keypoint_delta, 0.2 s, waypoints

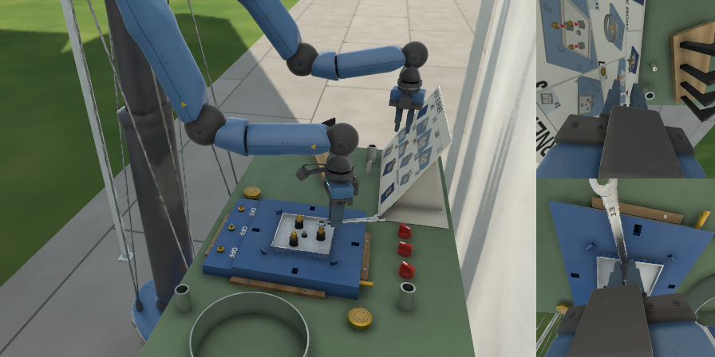R 159 671 900, 0 100 0, 11 0 -99, 12. L 406 584 1252, 0 100 0, -91 0 41, 21. Base. Camera 768, -1 52 85, 100 1 0

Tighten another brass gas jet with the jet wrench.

R500504499501501488499501512 B500500500
